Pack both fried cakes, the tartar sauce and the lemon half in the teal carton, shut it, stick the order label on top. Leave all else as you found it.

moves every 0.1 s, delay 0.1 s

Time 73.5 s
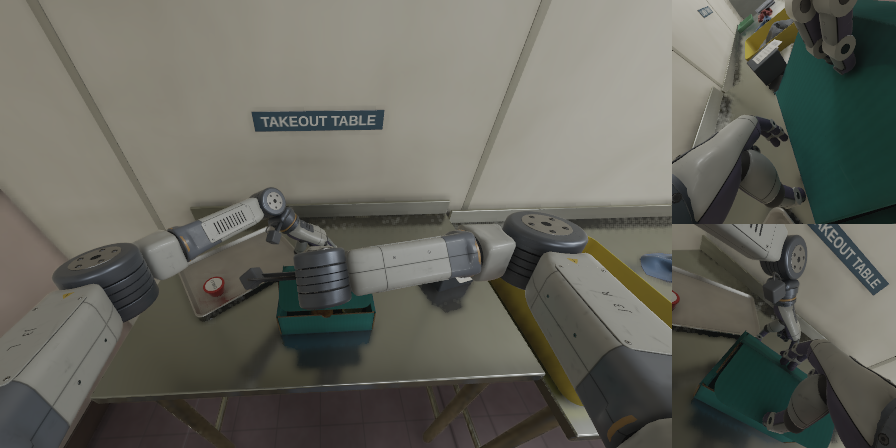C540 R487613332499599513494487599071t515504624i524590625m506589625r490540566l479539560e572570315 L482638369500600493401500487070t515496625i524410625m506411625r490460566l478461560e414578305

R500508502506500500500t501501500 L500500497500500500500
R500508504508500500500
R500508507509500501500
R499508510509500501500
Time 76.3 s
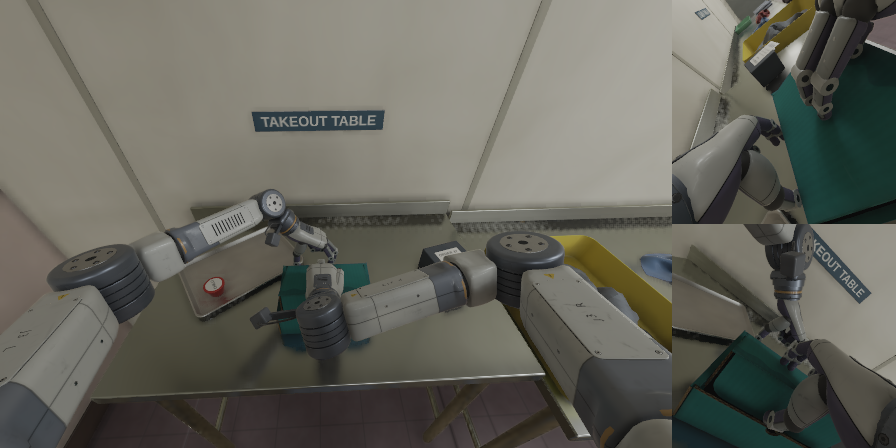C540 R487627337499595531494469595069t515506624i524590625m506590625r490540567l479539560e570577314 L482638368501600493401500487073t515497624i524409626m506409625r490460566l478461560e413578304

R500501499487500499500m500499500
R500502499486500499500t500504500i500498501
R500503500485500499500i499497501m500495501r500501500
R500504500484500499500t500502500i499496501
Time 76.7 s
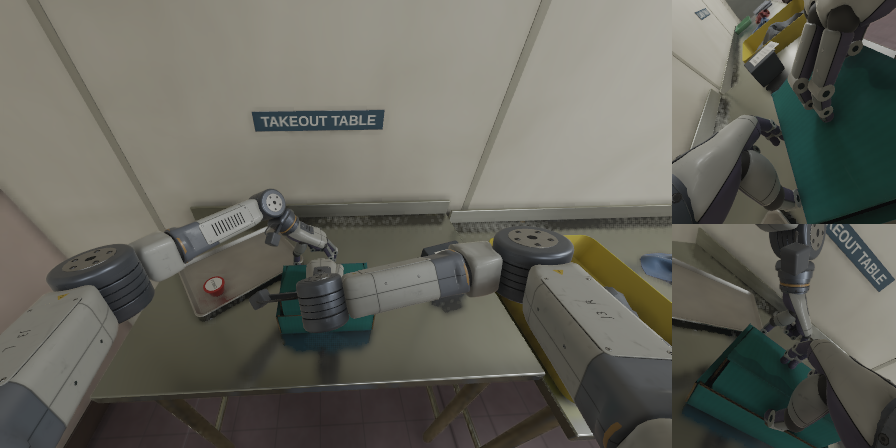C540 R487626336500599514494486599069t514508624i524591625m506593625r490540566l479539560e571575314 L482638368501600493401500487074t515497624i523408626m506409625r490460566l478461560e413578305

R500505500484500500500t501500500m500494501
R500506499484500500500t501499500i500497500 Li501499499
R500507499486499499500m500494501e501499500
R500509499487499499500t500499500m500493501e499500500
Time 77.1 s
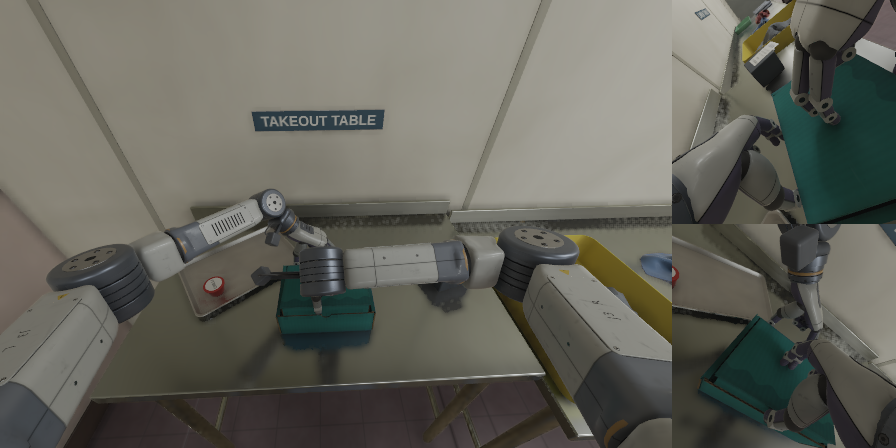C540 R487628335501600493494507600067t515507624i523588626m506592625r490540566l479539560e572575314 L482638368501600493401500487073t515497624i524408625m506409625r490460566l478461560e413578304

R500508499490500500500t500497500i500501500m500493500e499501500
R500507499493500500500m500494500
hold
hold
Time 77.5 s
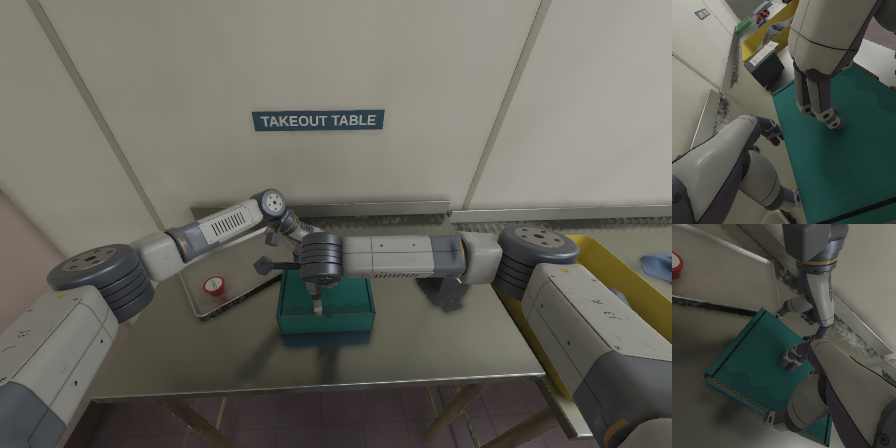C540 R487629335501599484494516599067t515505624i523589625m506585626r490540566l479539560e572575314 L482638368500600493401500487074t515497624i524408625m506409625r490460566l478461560e413578305

Ri501501500m500503500
Rm500504500
Rm500504500 Li501500501
hold
Rt500503500i501497500m500497500 Lt500494500i501505500m500504500
R502500499t500512500i500488500m500488500 L500498502t500486501i500510500m500512501
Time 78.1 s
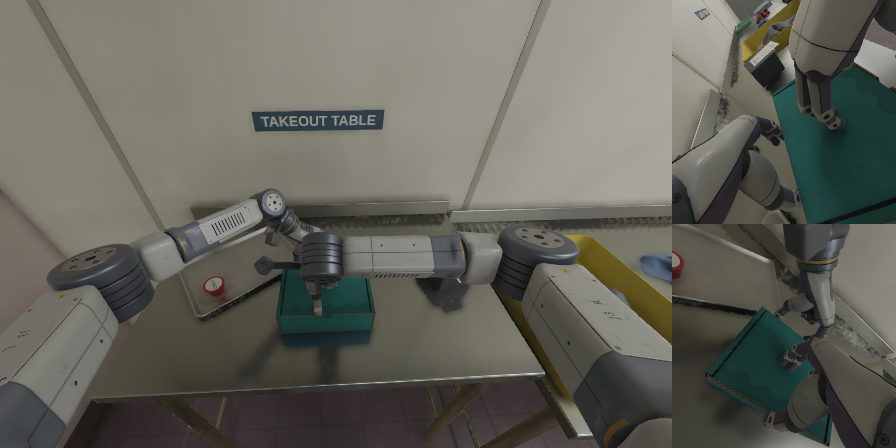C540 R487629335501599484494516599068t515505624i524589625m506587625r490540566l479539560e572575314 L482637368500600493401500487073t515497624i524409626m506409625r490460566l478461560e413578305

R504496499500500500500i500488500 L500495503t500486501i500511500m500512501
R515489500504499500500t500511500i500488500m500488500 L500487503501500501500t500488500i500512500m500512500
R528485501509498501500t500510500i500488500m500493500 L500479501501499502500t500491500i500512500m500512500e497484503
R542489501514497502500t500509500i500495500m500495500 L501473497502498503500t500493500i500507500m500506500
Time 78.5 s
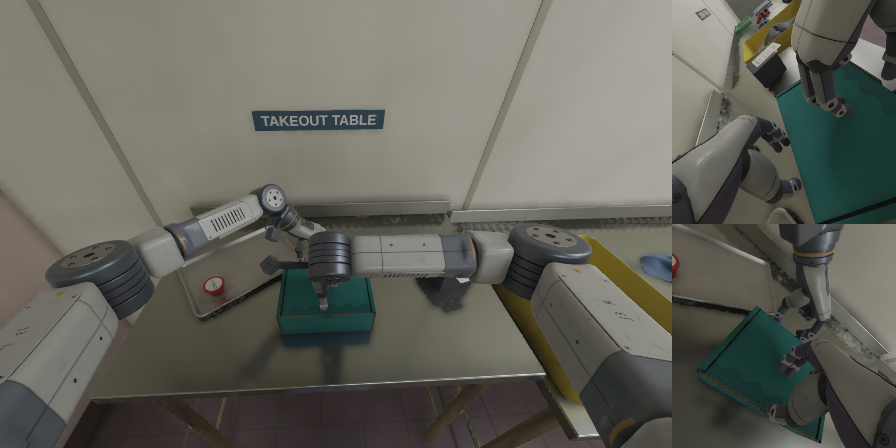C540 R494625336500600491493509599038t515519625i524573625m506572625r490540566l479539560e580573312 L482632369499600494401498487040t515480625i524424626m506426626r490460566l478461560e413574305

R552497501516496503500t500503500i500495500m500495500 L502471491502498504500t500498500i500506500m500505500
R557501501517496504500t500504500i500497500e564498466 L503471488502498505500t500501500i500501500m500501500
R557501501518497504500t500503499m500498499 L503471487502497505500t501495499i500504499m500505499l501500499
R557502501519497503500t500502500m500499500 L502473488502497504500t500498499i500502499m500502499l501500500
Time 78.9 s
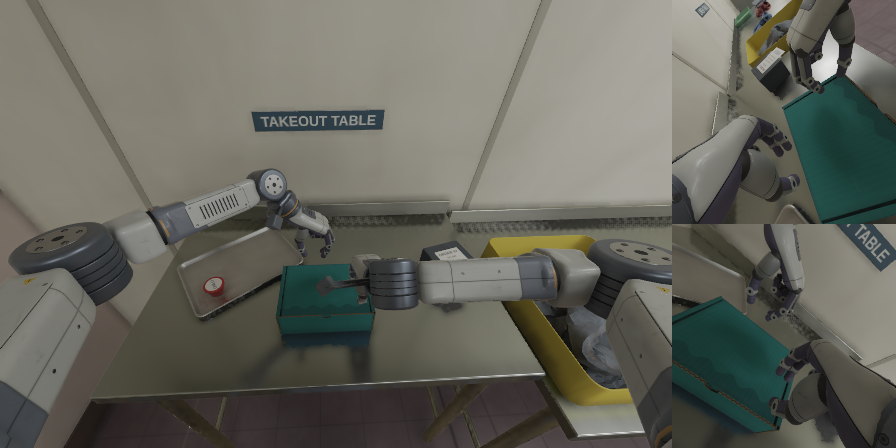C540 R517624337495598517488483598027t515525624i524568625m506567625r490540566l479539560e605572298 L482620364493600497402492483032t515477624i524430625m506431625r490460566l479461559e407565304

R556505501518497503500t500501500 L501475489502498504500t500492498i499505499m500504498r500499499l500500499e492478498
R556508502517496504500 L500481492501499503500t500501500i500500501m500498500r500500501l500500501e496483499
R555510503517496504500 L501489495501499502500t500502501i500499501r500500501
R555511503516497503500 L500496498
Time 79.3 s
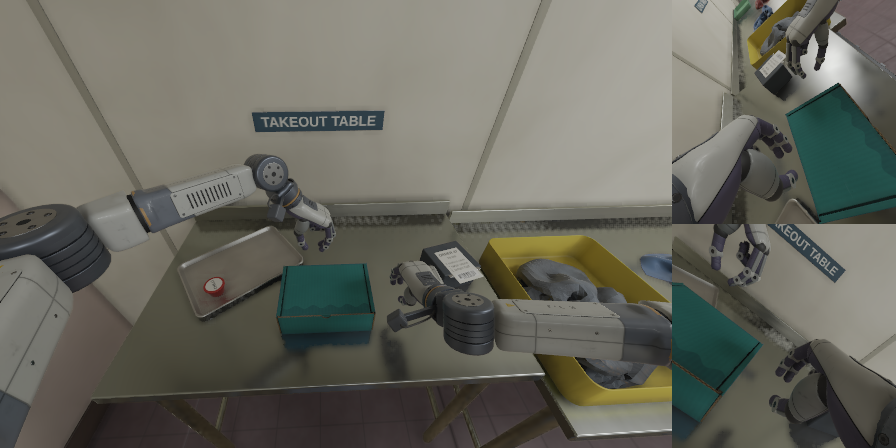C540 R538627339489592538485460590026t515526624i524567625m506567625r490540566l479539560e623573280 L483612361488599499403489480026t515474623i523432625m506432624r490460566l479461560e405560304

R555512503515497502500
R556510503515497502500
R556509503513497502500 L500500500
R556509504511496501500
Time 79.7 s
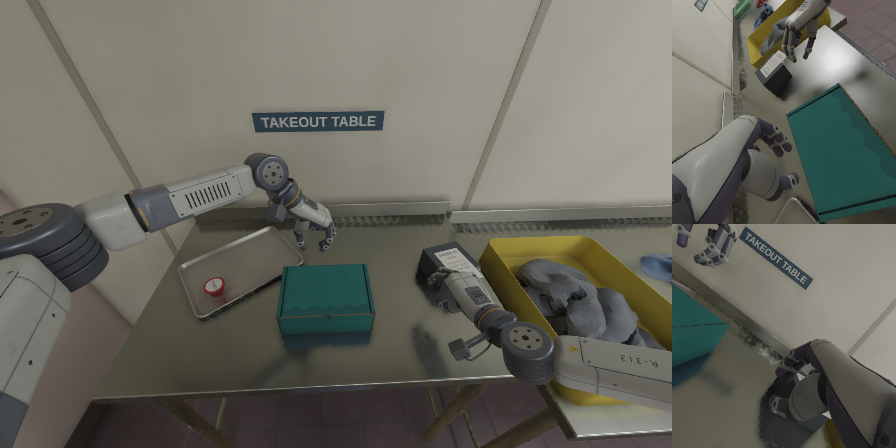C540 R565632341483579559482439577026t515526624i524567625m506567625r490540566l479539560e636568252 L483612361488599500403488480030t515476624i524431626m506431625r490460566l479461560e405559304

R554508506510496501500
R549508507508496500500
R540506507506497500500
R524503505504498500500
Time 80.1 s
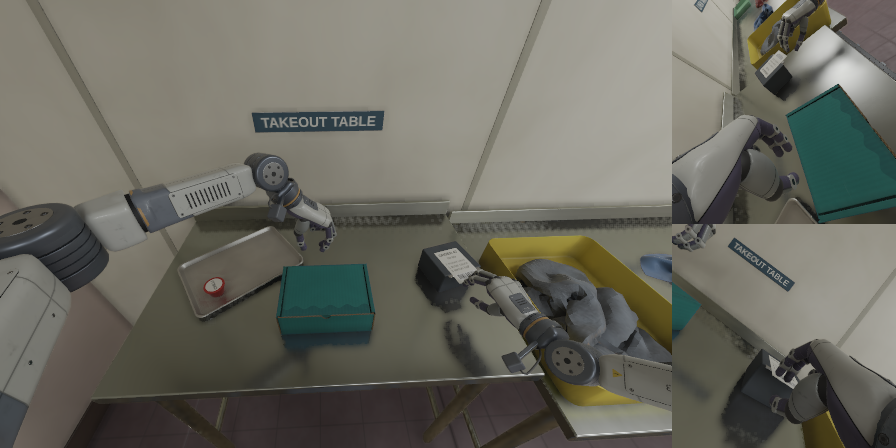C540 R586635344479572566478430569026t515526624i524567625m506567625r490540566l479539560e637564246 L483612361488599500403488480030t515476624i524431626m506431625r490460566l479461560e404559304

R511501503
R503500502
hold
hold
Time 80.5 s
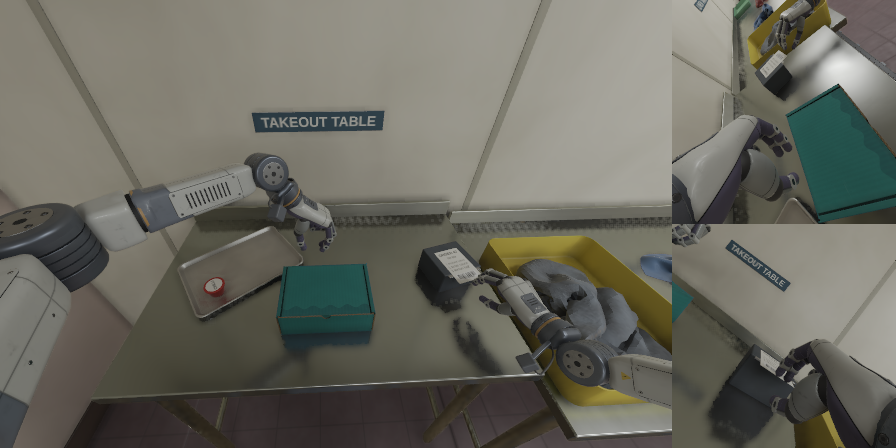C540 R589635345479571567478429567026t515526624i524567625m506567625r490540566l479539560e638564246 L483612361488599500403488480030t515476624i524431626m506431625r490460566l479461560e405559304

hold
R499499503500500501500t500505500i500495500m500495500
R498499507
R496499512t500505500i500494500m500495500
R495500516t500501500i500499500m500499500
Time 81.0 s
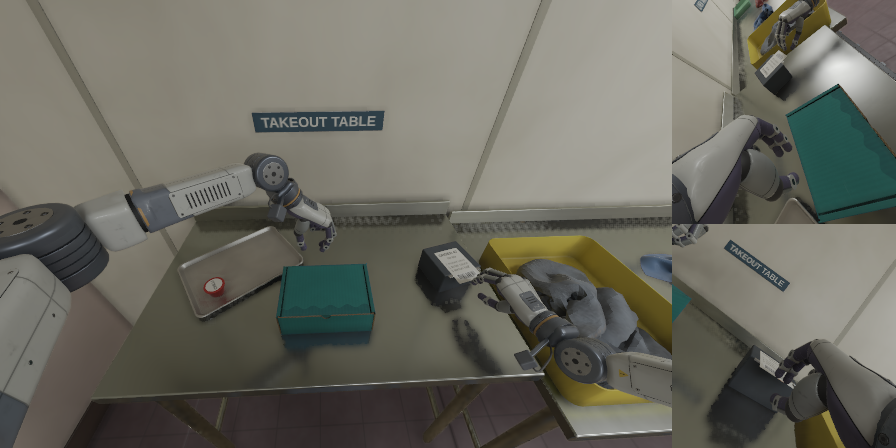C540 R588635347478571567479429567017t515530624i524563626m506563626r490540566l479539560e637565247 L483612361488599500403488480030t515476624i524431626m506431625r490460566l479461560e405559304

R494500517t500506499i499497499m500497499r500500499l500500499
R495499515t500502499m500498499l500501500
R496500511t500505499i500496500m500497499r500500499l500500499
R497500508t499500500i500501500m500499500r500500501l500500501e498502509 L500500500
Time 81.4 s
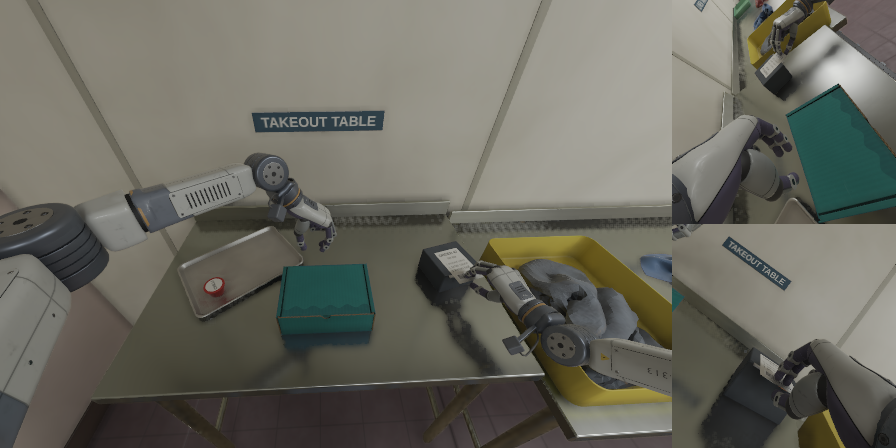C540 R586635354478571567478429567010t516534624i523560625m506560625r490540565l479539559e636568251 L483612361488599500403488480030t515476624i524431626m506431625r490460566l479461560e405559304

R499500505t500504499i500499499m500498499r500500499l500500499
Rt500498501i500501500m500502501r500500501l500500501
Rt500498501m500502501
R500500500t500497501
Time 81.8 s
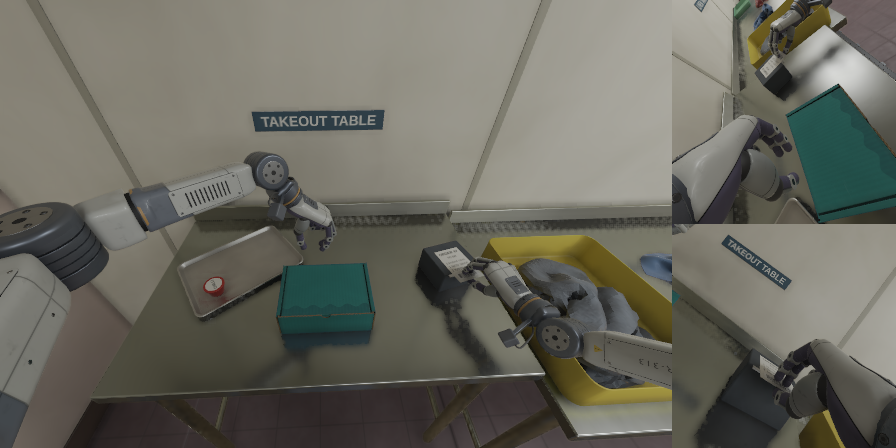C540 R586634356478571567478429567008t515536624i523559624m506559624r490540565l478539559e636568253 L483611361488599500403488480030t515476624i524431626m506431625r490460566l479461560e405559304

Rt500499500
hold
Rt500505500i500496500m500495500
hold
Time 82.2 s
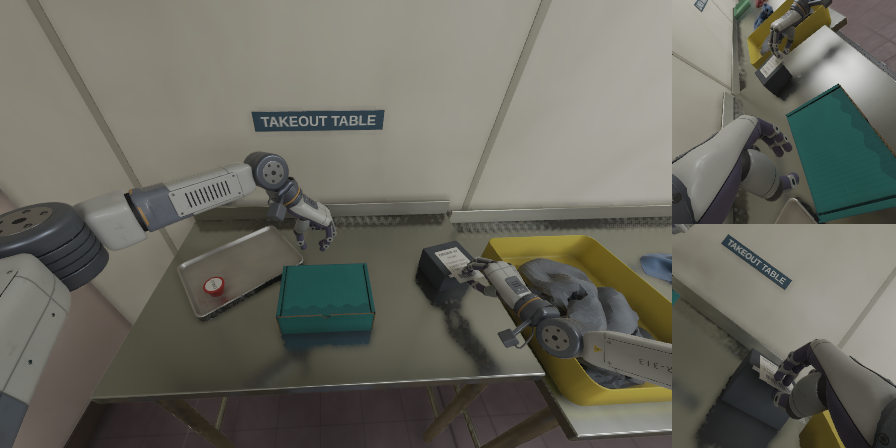C540 R585634356478571567478429567012t515533624i523560625m506560625r490540566l478539560e636568253 L483611361488599500403488480030t515476624i524431626m506431625r490460566l479461560e405559304

Rt500505500i500496500m500495500
Rt500500499i500495500m500500499
Rt500504499i500499500m500497499
Rt501508498i499498499m500495498r500500498l501500498
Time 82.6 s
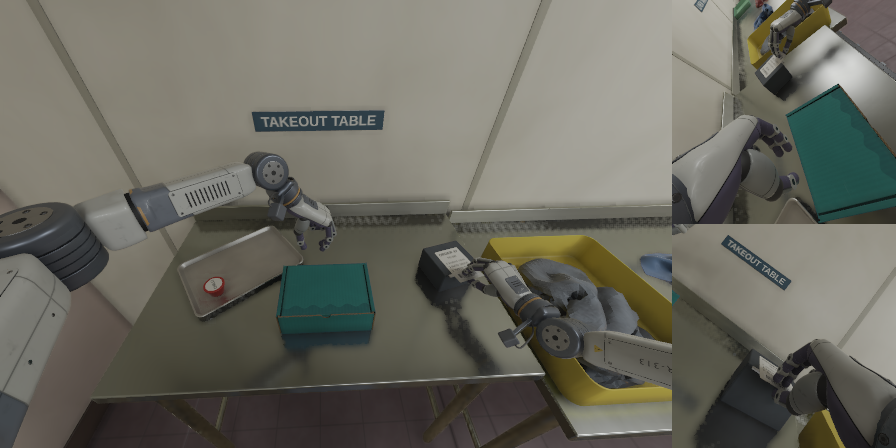C540 R586634356478570568478429567007t515535625i524556626m506558626r490540566l478539560e636568253 L483611361488599500403488480030t515476624i524431626m506431625r490460566l479461560e405559304

Rt501513496i499496498m500494497r500500497
Rt501513496i499495498m500493497r500500497l501500497
Rt501510497r500500497l501500497
R500501501i499494497m499491496r500500497
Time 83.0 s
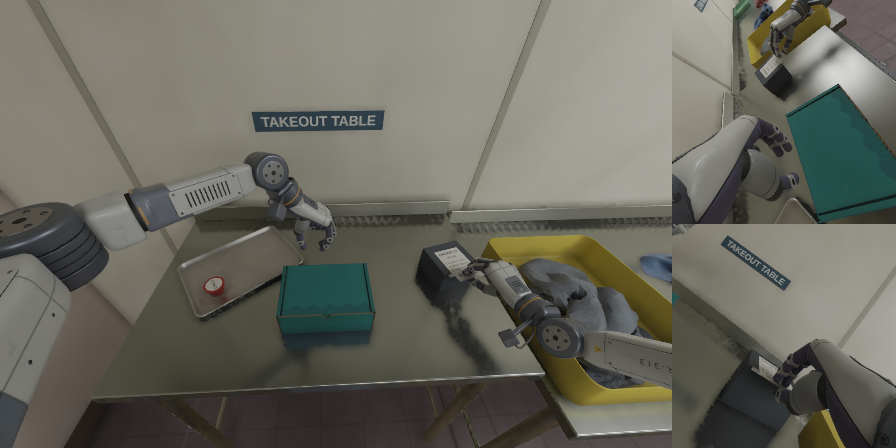C540 R586634356478570568479429567002t515540623i524556626m507558626r490540564l479539558e636568253 L483611361488599500403488480030t515476624i524431626m506431625r490460566l479461560e405559304

R500498500t500506498r500500497l500500498
R500492499r500500497l500500498
R501486498l500500498
R501478496t501506498m500495498r500501497l500501498
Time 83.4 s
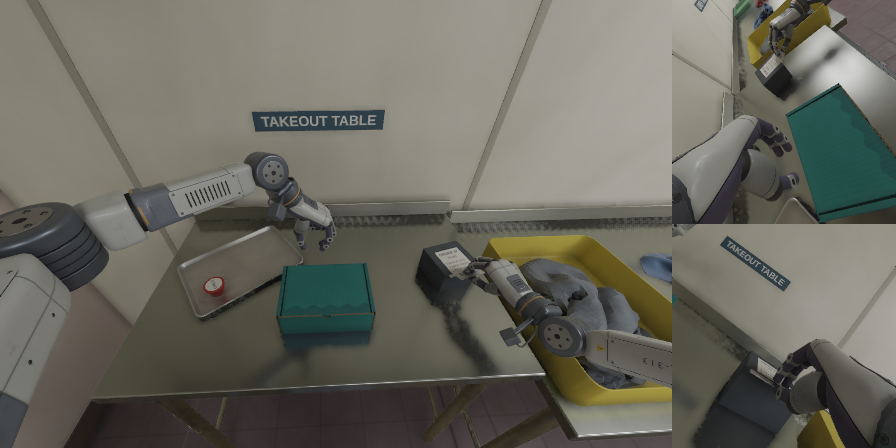C540 R586631355478570567478429567000t515541623i523555624m506555625r490540560l479539554e637566250 L483611361488599500403488480030t515476624i524431626m506431625r490460566l479461560e405559303

R501472493m500497498l500501498
R494470492502501501500i499497499m500498499
R484471492504502501500r499501498l500501499
R469479490507504501500l500501499
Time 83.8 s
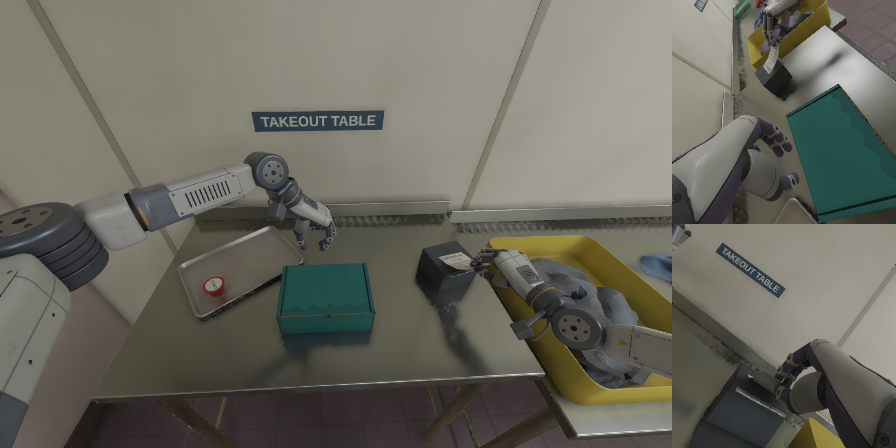C540 R584619353478569569480428566000t515542623i523554624m506554624r491541557l479540552e638561245 L483611361488599500403488480030t515476624i524431626m506431625r490460566l479461560e404559304

R456486489510506502500r499501499
R448490489510507502500
R446491490508507502500r500502499l500501499e488525535
R445491492507506501500e485527540
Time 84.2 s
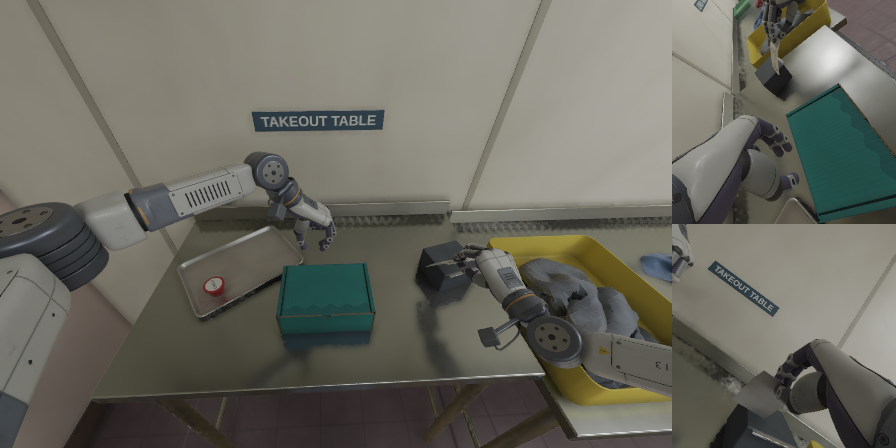C540 R565613348483559579487419557000t515542623i523554624m506554624r490542556l478541551e635569255 L483611361488599500403488480030t515476624i524431626m506431625r490460566l479461560e405559304

R445490493506505501500e479530543
R445491492505505501500e473534544
R445492491505505501500e466537544
R445494489504504501500e460537542
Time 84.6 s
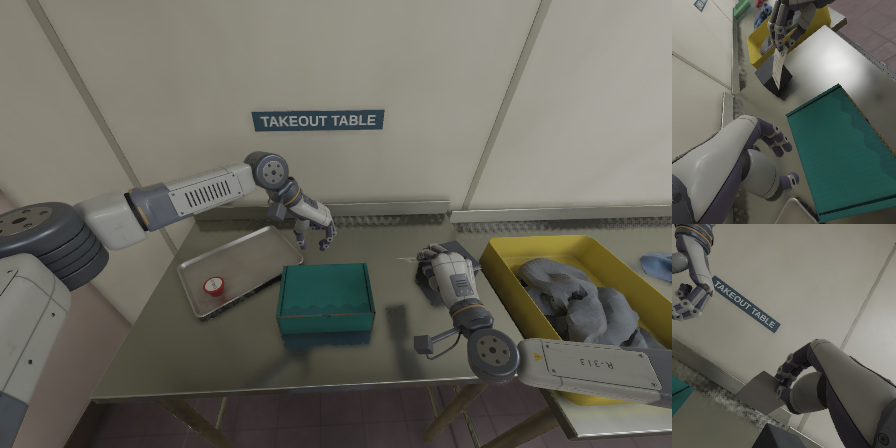C540 R544609345488552584492415552000t515542623i523554624m506554624r490543555l478542550e628579269 L483611361488599500403488480030t515476624i524431626m506431625r490460566l479461560e405559304

R446497488503504501500e455537539
R446500488502503500500e450537534
R446502488502502500500e446535529
R445505489e442532524
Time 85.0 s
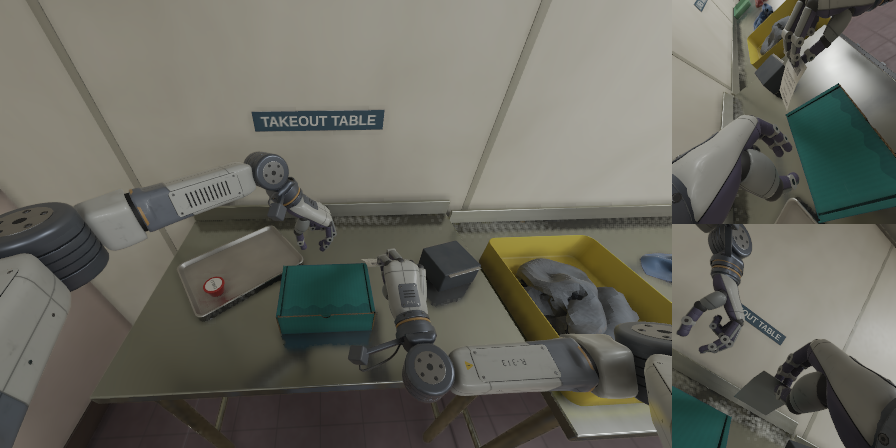C540 R521607340493548587496413548000t515542623i523554624m506554624r490543555l478542550e608595285 L483611361488599500403488480030t515476624i524431626m506431625r490460566l479461560e405559304

R446509491501501500500t500505498e442527519
R452509494501501500500e448522513
R460508497e457516507
R475505499e474509504
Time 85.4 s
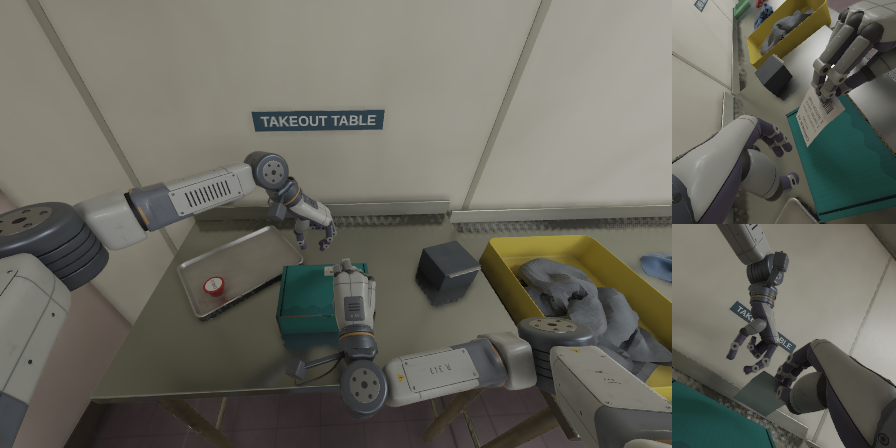C540 R498610336495547588497412547000t515542623i523554624m506554624r490543555l478542550e584607294 L483611361488599500403488480030t515476624i524431626m506431625r490460566l479461560e405559304

R489503500e488504501
R497502500e496501500
hold
hold
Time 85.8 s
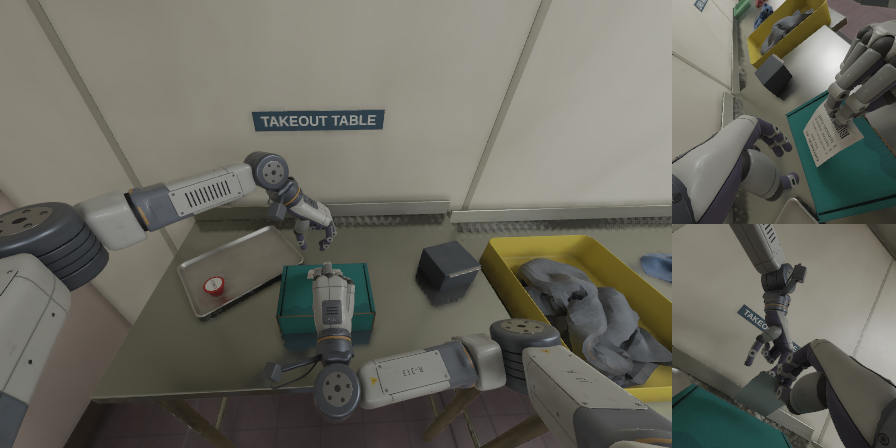C540 R491612336495547588497412547000t515542623i523554624m506554624r490543555l478542550e576610295 L483611361488599500403488480030t515476624i524431626m506431625r490460566l479461560e405559304

hold
R500507500 L500506498
R500515500 L500513496
R500523500500501500500 L501520494499501500500
